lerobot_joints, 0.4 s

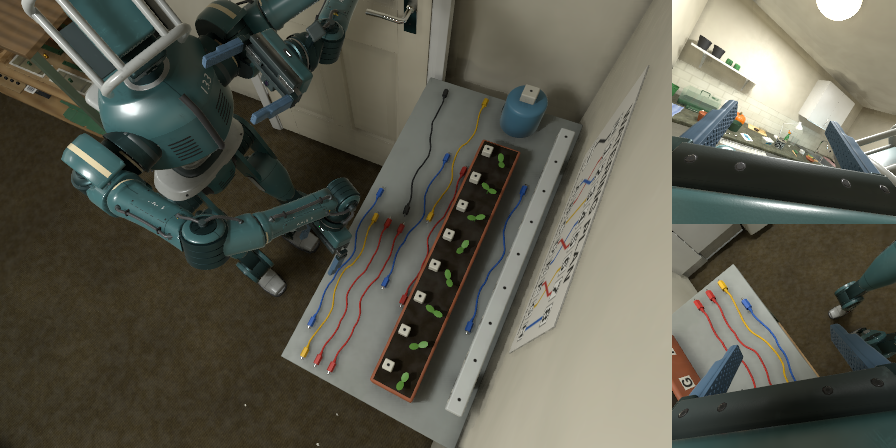R joints 96 -1 -116 72 102 -98 -4, 448 -50 958, -14 -48 -87, -96 28 0, 110. L joints 119 51 -91 115 45 30 -81, 346 3 1461, -10 -94 33, -92 21 31, 110. Torso joints 448. Base. Camera 821 -240 2026, -33 24 -92, 80 59 -13
{"right_j1.pos": 96.2, "right_j2.pos": -1.2, "right_j3.pos": -115.7, "right_j4.pos": 72.3, "right_j5.pos": 102.2, "right_j6.pos": -97.5, "right_j7.pos": -4.3, "right_grip.pos": 100, "left_j1.pos": 118.9, "left_j2.pos": 51.3, "left_j3.pos": -91.0, "left_j4.pos": 115.1, "left_j5.pos": 44.8, "left_j6.pos": 30.0, "left_j7.pos": -81.2, "left_grip.pos": 100, "t1.pos": 447.6, "forward.pos": 0.0, "left.pos": 0.0, "turn_left.pos": 0.0}

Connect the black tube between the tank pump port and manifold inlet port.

{"right_j1.pos": 96.3, "right_j2.pos": -1.1, "right_j3.pos": -115.6, "right_j4.pos": 72.3, "right_j5.pos": 102.3, "right_j6.pos": -97.7, "right_j7.pos": -4.4, "right_grip.pos": 100, "left_j1.pos": 113.1, "left_j2.pos": 58.3, "left_j3.pos": -92.7, "left_j4.pos": 117.7, "left_j5.pos": 72.0, "left_j6.pos": 6.3, "left_j7.pos": -75.3, "left_grip.pos": 100, "t1.pos": 446.0, "forward.pos": 0.0, "left.pos": 0.0, "turn_left.pos": 0.0}
